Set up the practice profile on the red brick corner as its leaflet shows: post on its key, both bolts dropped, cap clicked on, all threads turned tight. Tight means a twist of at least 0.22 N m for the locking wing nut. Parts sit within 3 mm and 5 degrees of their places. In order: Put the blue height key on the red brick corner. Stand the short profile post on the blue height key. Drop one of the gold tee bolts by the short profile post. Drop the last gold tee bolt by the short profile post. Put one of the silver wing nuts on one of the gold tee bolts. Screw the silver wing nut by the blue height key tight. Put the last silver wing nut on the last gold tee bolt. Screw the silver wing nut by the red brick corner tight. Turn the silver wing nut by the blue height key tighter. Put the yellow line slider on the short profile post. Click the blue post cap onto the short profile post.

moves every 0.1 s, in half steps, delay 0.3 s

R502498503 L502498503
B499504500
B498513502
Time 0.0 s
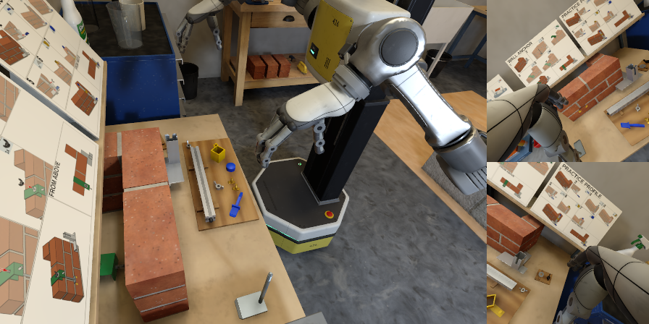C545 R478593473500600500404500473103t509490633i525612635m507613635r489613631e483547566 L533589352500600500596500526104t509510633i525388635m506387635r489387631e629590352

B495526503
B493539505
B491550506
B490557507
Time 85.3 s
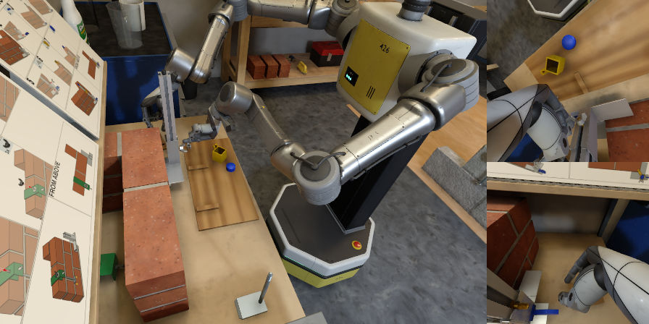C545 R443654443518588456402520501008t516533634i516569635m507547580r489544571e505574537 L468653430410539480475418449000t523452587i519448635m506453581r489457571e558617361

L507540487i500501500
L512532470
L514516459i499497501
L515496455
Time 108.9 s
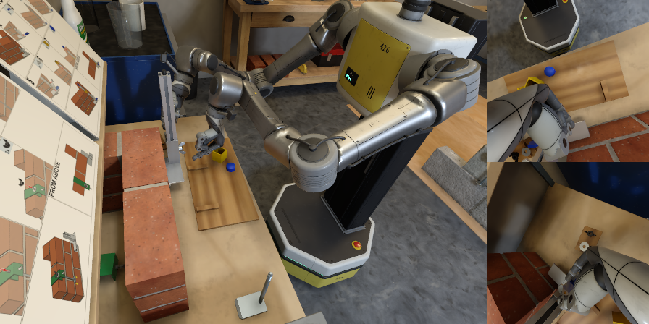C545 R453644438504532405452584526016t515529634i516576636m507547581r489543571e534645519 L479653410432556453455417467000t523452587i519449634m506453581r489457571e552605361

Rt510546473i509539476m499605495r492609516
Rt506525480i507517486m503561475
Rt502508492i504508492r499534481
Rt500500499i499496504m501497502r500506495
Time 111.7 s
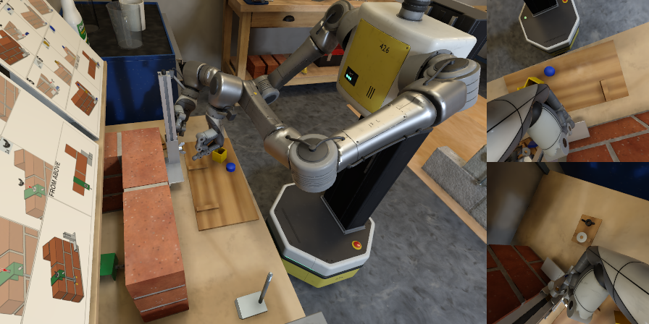C545 R460653434503533406452583527000t522547587i519551634m506547580r490543572e541652517 L479653410432556453455417467000t523452587i519449634m506453581r489457571e552605361

R470468488 L502498499
R462486487i500501500
R460506488i500499500
R466524489
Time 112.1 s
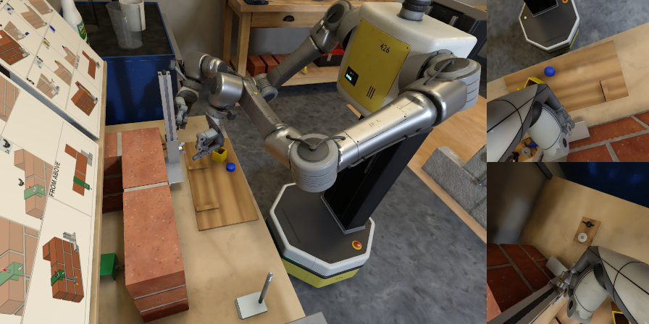C545 R458645433504533406452584527000t522547587i518555635m506547580r490543572e537648516 L479653410432556453455417467000t523452587i519449634m506453581r489457571e552605361

R483538495
R502542499
R522538506i499504501
R537528509
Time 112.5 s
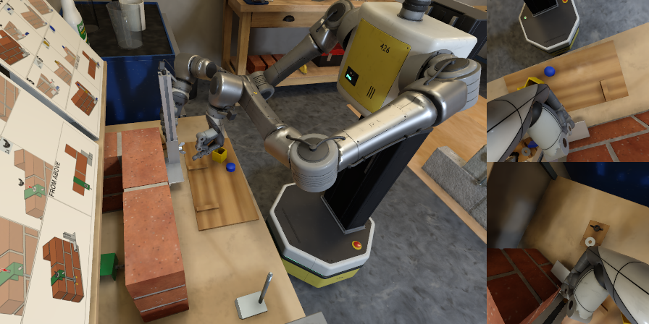C545 R452649431504532405452584527000t522547587i519550634m506547580r490543572e534646513 L479653410432556453455417467000t523452587i519449634m506453581r489457571e552605361

R544508511i500502501
R546490510i499503501
R535468509i500499500
R521458504i500499500
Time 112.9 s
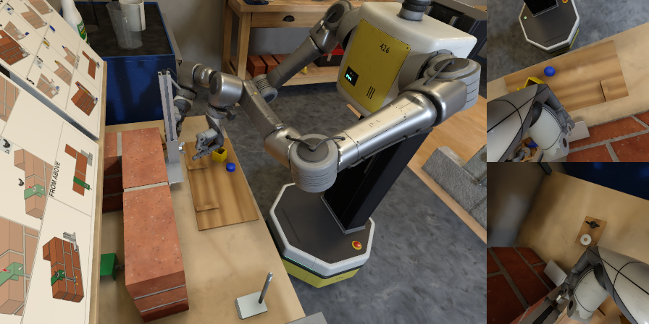C545 R457655433503533406452583527000t522547587i518553635m506547580r490543572e540651515 L479653410432556453455417467000t523452587i519449634m506453581r489457571e552605361

R500452497i500499500e474480500
R483456491
R466472489i500497499
R459490486
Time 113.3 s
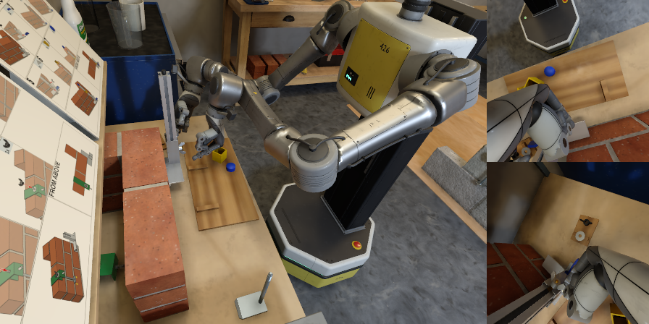C545 R461648434503533406452584527000t522547587i518556636m506547580r490543572e540651516 L479653410432556453455417467000t523452587i519449634m506453581r489457571e552605361

R462512487
R470530491i500498499
R488540497
R507542502i500501500
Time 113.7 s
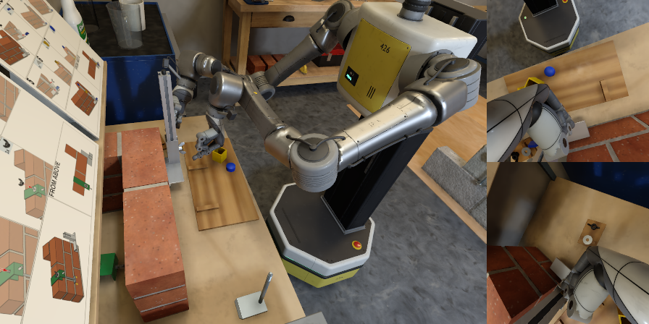C545 R454645431504532405452584527000t522547587i519550634m506547580r490543572e534646514 L479653410432556453455417467000t523452587i519449634m506453581r489457571e552605361

R528536506i499503502
R539526510
R536524507i499504502
R526522505
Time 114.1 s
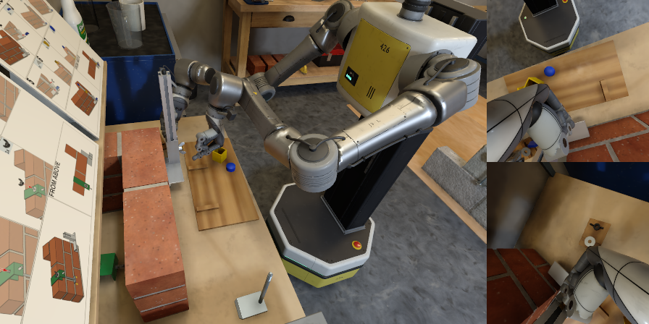C545 R453653431504532405452583527000t522547587i520546632m506547580r490543572e537648514 L479653410432556453455417467000t523452587i519449634m506453581r489457571e552605361

R536494507i500503501
R550460512
R526436505i500501500
R485430494
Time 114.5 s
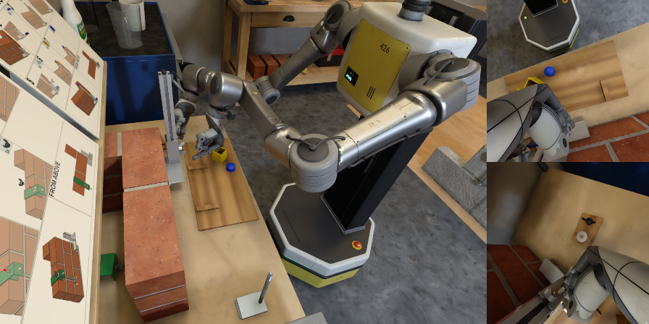C545 R459657433503533406452583527000t522547587i519551634m506547580r490543572e541652515 L479653410432556453455417467000t523452587i519449634m506453581r489457571e552605361

R455450485
R449480484i499502501e452462484
R455508487
R468524492i500502501
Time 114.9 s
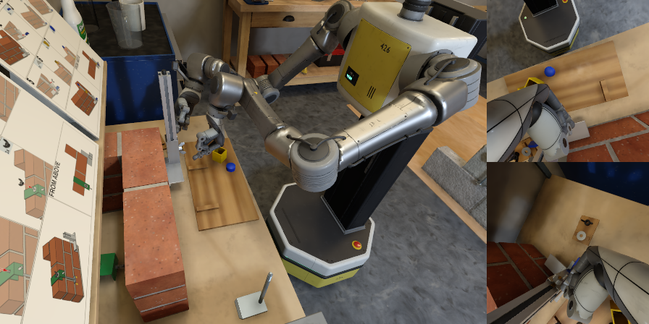C545 R459645433504533406452583527000t522547587i519549634m506547580r490543572e538649515 L479653410432556453455417467000t523452587i519449634m506453581r489457571e552605361

R488538497i499504501
R506542501i499505502
R523538507i499504501
R536526510i499504501
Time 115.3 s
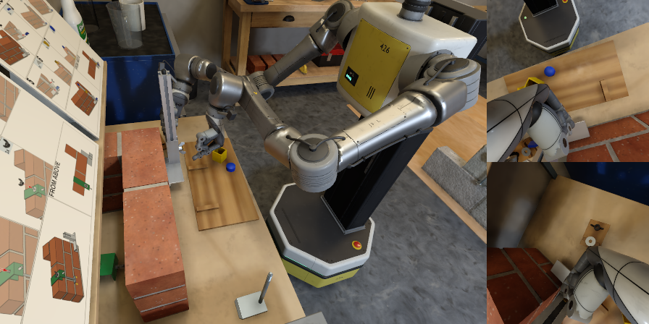C545 R452649431504532405452584526000t522547587i519547633m506547580r490543572e534646513 L479653410432556453455417467000t523452587i519449634m506453581r489457571e552605361

R535524509i499505502
R526522505
R536494507i499505502
R550460512i500502501
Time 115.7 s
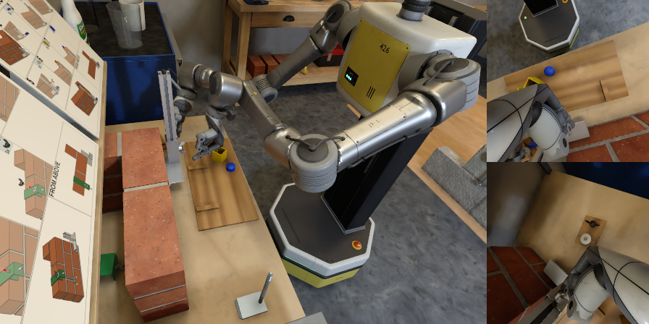C545 R457656432503533406452583527000t522547587i519550634m506547580r490543572e540651515 L479653410432556453455417467000t523452587i519449634m506453581r489457571e552605361

R526436507i500499500
R485430494
R455450485
R448480482
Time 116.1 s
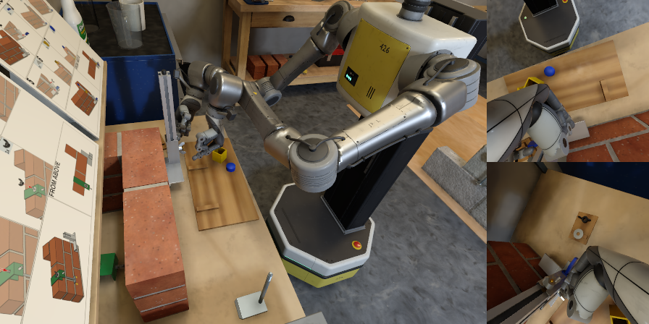C545 R464653434503533406452583527000t522547587i518554635m506547580r490543572e543653517 L479653410432556453455417467000t523452587i519449634m506453581r489457571e552605361

R455508487
R468524492i500501500
R488538497i500501501
R506542501i499505502e512512506
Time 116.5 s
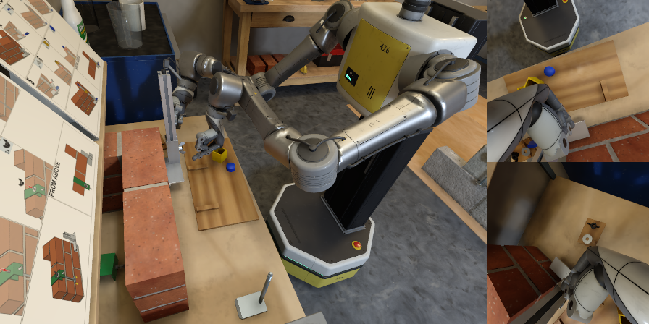C545 R455645431504533406452584527000t522547587i519550634m506547580r490543572e536647514 L479653410432556453455417467000t523452587i519449634m506453581r489457571e552605361

R525538506
R539528510i499506502
R535524509i499506502
R525522506
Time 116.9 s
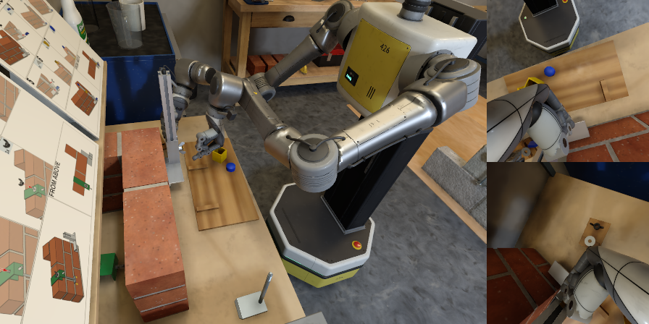C545 R454653431504532405452584527000t522547587i519549634m506547580r490543572e537648514 L479653410432556453455417467000t523452587i519449634m506453581r489457571e552605361

R535494509
R550462512i500499500
R528436506i500497499
R486430495
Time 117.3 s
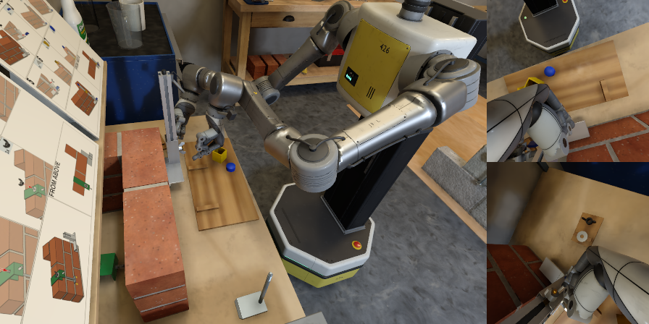C545 R460657433503533406452584527000t522547587i518555635m506547580r490543572e542652516 L479653410432556453455417467000t523452587i519449634m506453581r489457571e552605361

R455448485
R448480482
R456508486
R468524492
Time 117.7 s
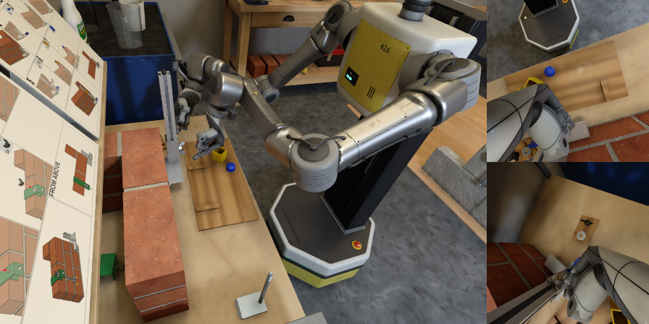C545 R459645433504533406452584527000t522547587i519552635m506547580r490543572e538649515 L479653410432556453455417467000t523452587i519449634m506453581r489457571e552605361

R486538495
R504542502
R525538506i499507502
R537526509i499508503
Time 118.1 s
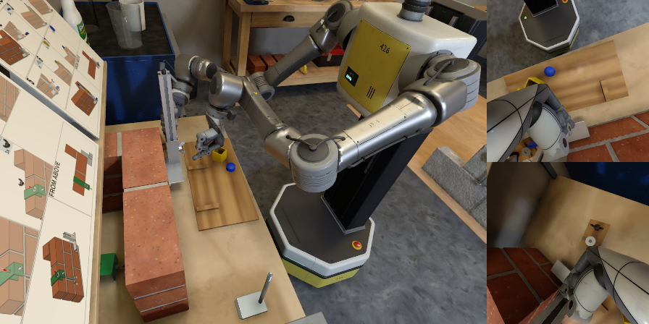C545 R452649431504532405452584527000t522547587i519546633m506547580r490543572e535646512 L479653410432556453455417467000t523452587i519449634m506453581r489457571e552605361

R533514507
Ri499505502e507504509
Ri499501500
Ri500499500
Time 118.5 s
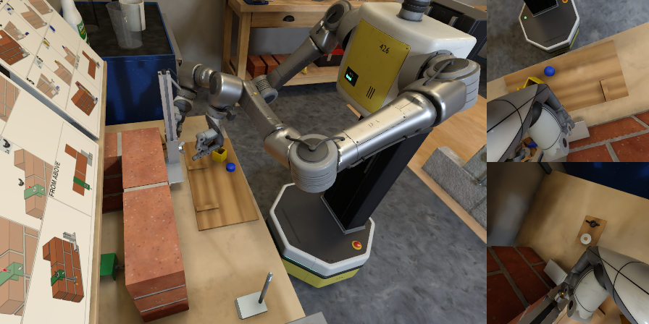C545 R457655432503533406452583527000t522547587i518555636m506547580r490543572e540651514 L479653410432556453455417467000t523452587i519449634m506453581r489457571e552605361

Ri500497499
R506508501i500497499
R512516503i500498499
R532496508i501495499
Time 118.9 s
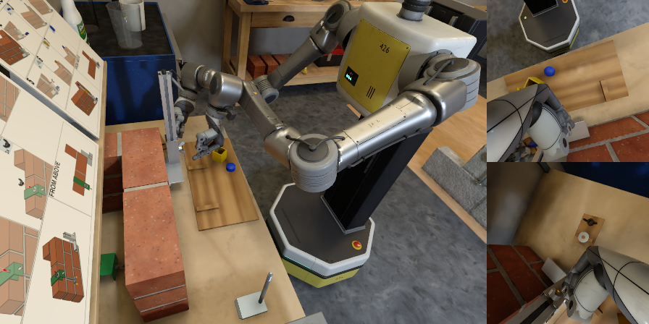C545 R457655432504533406452584527000t522547587i518556636m506547580r490543572e540651515 L479653410432556453455417467000t523452587i519449634m506453581r489457571e552605361

R548460513i500498500
R526436507i500498500
R486430495i500499500
R455450485i500501500
